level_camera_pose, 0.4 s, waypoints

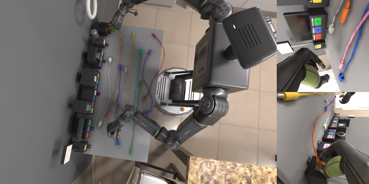R -195 1082 608, -76 65 -3, 0 -5 -100, 0, tips 17 37 124, 22 57 126, 7 45 63, -10 43 56, -22 42 51. L -149 1066 -135, 0 58 -82, 100 2 1, 8, tips 15 -30 124, 15 -63 125, 6 -44 74, -10 -40 66, -21 -39 59. Base. Camera 1131, 0 99 14, 100 -1 0
R451771402424565497500495400000t500500500i500500500m500500500r500500500l500500500 L463767216500558418600502501008t500500500i500500500m500500500r500500500l500500500 B500500500

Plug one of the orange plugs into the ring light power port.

R451771401427568500496495400000t502519492i497479491m500499501l501499501 Lm500499499l499500500
